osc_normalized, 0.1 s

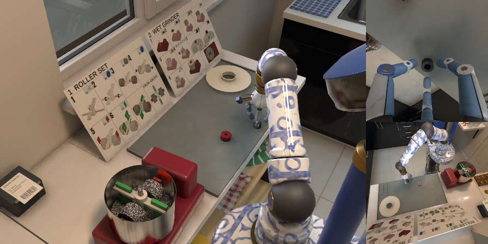R 343 -488 904, -1 0 -100, 26 -97 0, 46, tips 0 -31 146, 27 15 146, -26 16 146. Base. Camera -41 657 1961, 40 -62 -67, -84 -55 1

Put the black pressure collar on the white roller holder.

[0.000, 0.003, -0.024, 0.005, -0.005, 0.000, 0.35, 0.000, 0.000, 0.000, 0.000, 0.000, 0.000, 0.000, 0.000, 0.000, 0.000, 0.000, 0.000]
